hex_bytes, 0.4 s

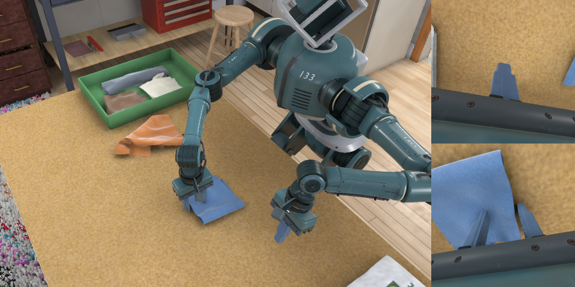R -56 984 773, 5 100 3, -86 6 -51, 46. L 170 880 583, -24 96 -13, -51 -1 86, 0. Base. Camera 999, 0 69 73, 100 -1 0

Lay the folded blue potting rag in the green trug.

8077F58158008008009D3800800800800800800F6E800800800
